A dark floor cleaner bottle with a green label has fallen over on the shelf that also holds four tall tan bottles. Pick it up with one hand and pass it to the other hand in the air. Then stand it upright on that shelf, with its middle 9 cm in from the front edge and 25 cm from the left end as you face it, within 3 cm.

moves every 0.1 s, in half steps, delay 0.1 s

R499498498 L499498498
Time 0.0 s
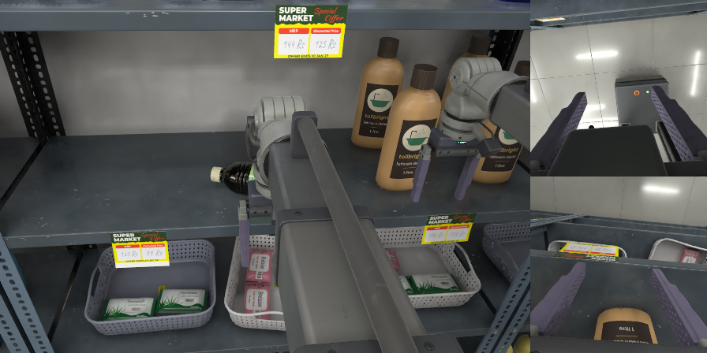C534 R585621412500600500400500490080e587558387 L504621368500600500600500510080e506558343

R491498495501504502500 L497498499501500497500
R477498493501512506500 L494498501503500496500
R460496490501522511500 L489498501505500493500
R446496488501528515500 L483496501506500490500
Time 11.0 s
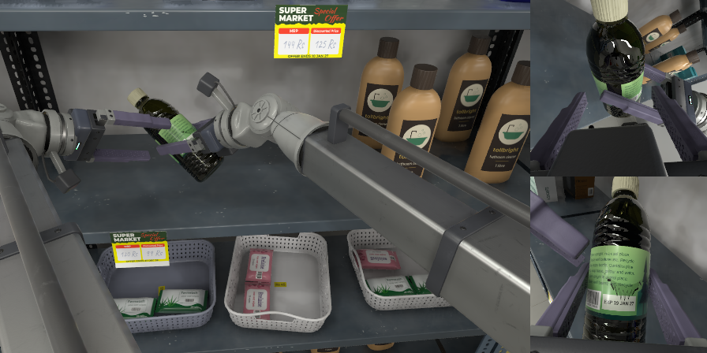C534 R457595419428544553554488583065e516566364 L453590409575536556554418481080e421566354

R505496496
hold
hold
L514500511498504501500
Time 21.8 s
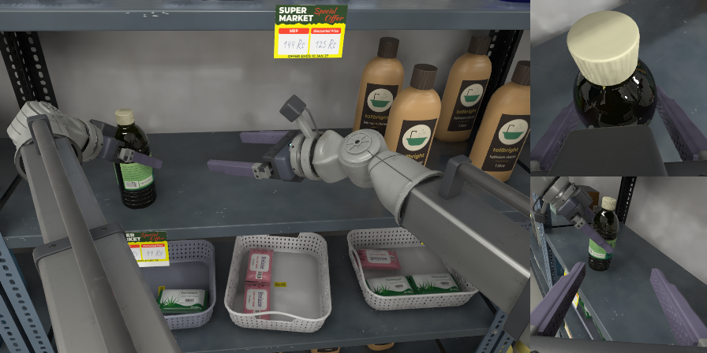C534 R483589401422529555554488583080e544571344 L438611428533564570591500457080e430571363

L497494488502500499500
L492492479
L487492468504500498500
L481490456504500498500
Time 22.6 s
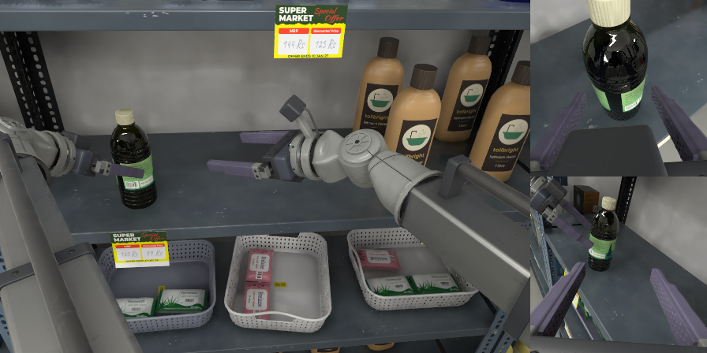C534 R483589401422529555554488583080e544571344 L431608414534559573591500458080e424571348

L473484435507500497500
R504498498 L483488455
L494494478
hold
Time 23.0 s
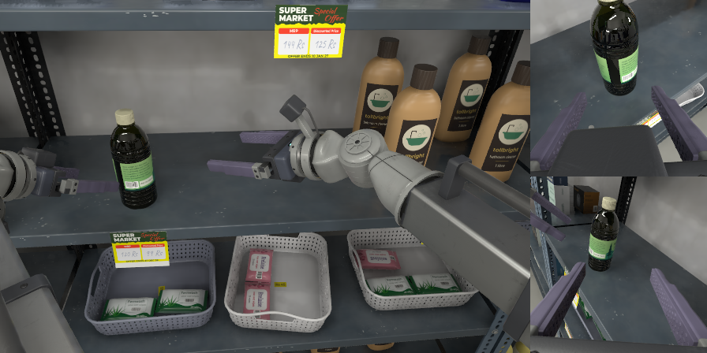C534 R483589401422529555554488583080e544571344 L425605401535555576591500458080e419571334

L502496499500500500500
hold
hold
hold
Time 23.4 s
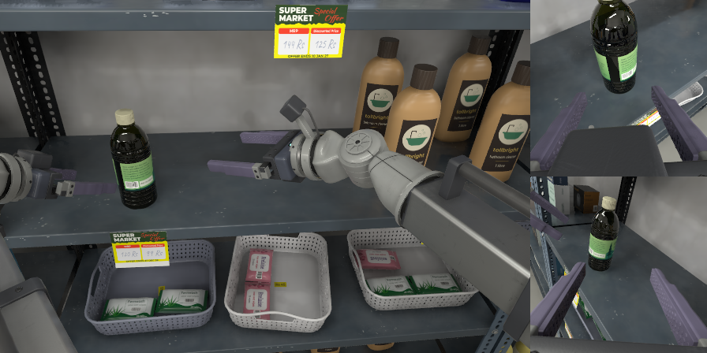C534 R483589401422529555554488583080e544571344 L424605400536555576591500458080e419571333

hold
hold
hold
hold
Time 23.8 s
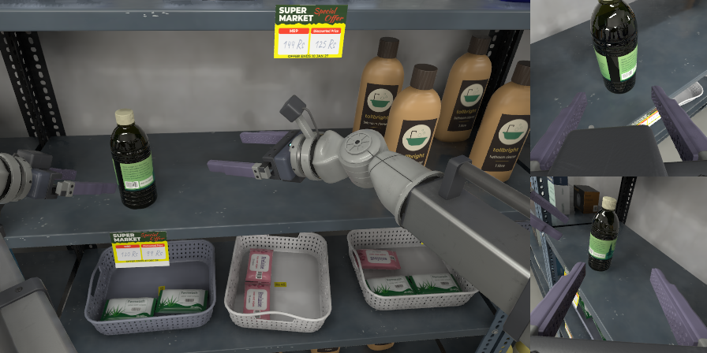C534 R483589401422529555554488583080e544571344 L424605400535555576591500458080e419571333

hold
hold
hold
hold
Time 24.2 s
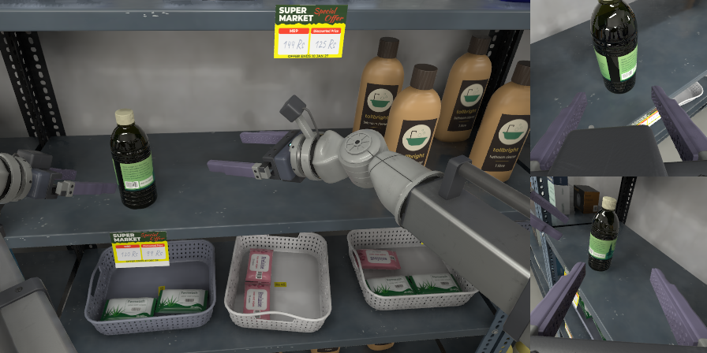C534 R483589401422529555554488583080e544571344 L424605400535555576591500458080e419571333

done
